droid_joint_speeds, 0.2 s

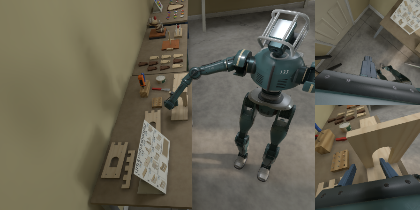R joints 75 60 -121 46 80 -94 -39, 295 -677 124, -70 -40 -60, -50 87 0, 69. L joints 137 26 -112 38 125 -101 -20, 565 273 653, 33 -22 -92, -56 -83 -1, 0. Torso joints 494. Base. Camera 1346 189 1386, -52 -52 -68, -57 80 -17

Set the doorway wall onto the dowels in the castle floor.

[0.39, 0.34, 0.14, 0.63, -0.08, 0.00, 0.06, 0.15, -0.01, -0.01, 0.00, -0.01, 0.00, 0.00, -0.01, 1.00, 0.000, 0.000, 0.000, 0.00]
